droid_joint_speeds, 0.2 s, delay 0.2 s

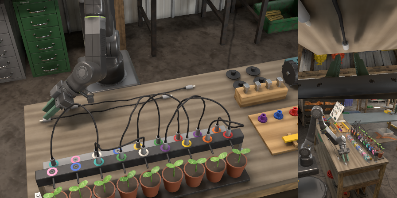R joints 15 25 116 -70 50 -53, 417 -286 45, 0 -74 -67, 100 1 0, 30. Torso joints 279. Base. Camera 1504 -178 1056, -71 18 -68, 26 97 -1

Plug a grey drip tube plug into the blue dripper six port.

[0.04, 0.10, 0.09, -0.21, -0.10, 0.28, 0.73, 0.000, 0.000, 0.000, 0.00]
